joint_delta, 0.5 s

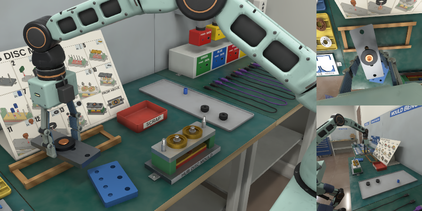R joints -19 49 7 63 -6 69 21, 607 247 91, -2 0 -100, 9 -100 0, 70. Torso joints 280. Base. Camera -21 633 561, 56 -69 -46, -77 -63 0

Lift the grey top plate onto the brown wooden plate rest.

R468605476364516524611490 B500500500
